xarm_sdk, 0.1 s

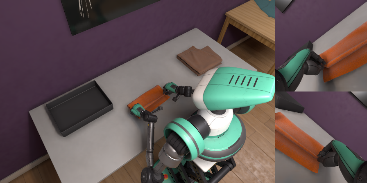R 455 -116 37, 30 6 -95, 94 11 31, 0, tips 14 42 124, 20 53 126, 3 52 125, -13 50 122, -29 52 109. L 451 150 40, 31 -2 -95, -95 -1 -31, 0, tips 14 -46 123, 26 -54 127, 4 -47 124, -13 -50 122, -28 -52 110. Base. Camera -147 599 1279, 48 -36 -80, -61 -79 0
right.set_servo_cartesian([455.2, -115.9, 37.5, 162.1, -1.4, 97.3])
right.set_gripper_position(0)
right.move_thumb(14.2, 41.6, 124.4)
right.move_index(19.8, 53.3, 126.4)
right.move_middle(3.2, 51.6, 125.0)
right.move_ring(-13.1, 50.0, 121.9)
right.move_little(-28.6, 52.5, 109.5)
left.set_servo_cartesian([451.5, 149.5, 40.3, -162.0, -1.5, -90.1])
left.set_gripper_position(0)
left.move_thumb(14.2, -45.6, 123.1)
left.move_index(25.8, -54.3, 126.9)
left.move_middle(4.3, -46.6, 123.8)
left.move_ring(-12.9, -50.2, 121.8)
left.move_little(-28.5, -52.2, 109.6)
base.move(0.0, 0.0, 0.0)

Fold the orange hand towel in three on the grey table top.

right.set_servo_cartesian([455.4, -115.9, 38.2, 162.1, -1.4, 97.3])
right.set_gripper_position(252)
right.move_thumb(15.4, 21.6, 124.3)
right.move_index(21.2, 72.1, 126.4)
right.move_middle(4.1, 68.1, 125.4)
right.move_ring(-13.0, 69.8, 122.4)
right.move_little(-28.2, 71.4, 110.1)
left.set_servo_cartesian([451.5, 149.4, 41.0, -162.2, -1.3, -90.1])
left.set_gripper_position(270)
left.move_thumb(15.0, -20.8, 124.2)
left.move_index(22.5, -70.5, 125.8)
left.move_middle(3.7, -70.6, 125.9)
left.move_ring(-13.4, -71.2, 122.8)
left.move_little(-28.4, -72.6, 109.6)
base.move(0.2, -0.1, 0.0)
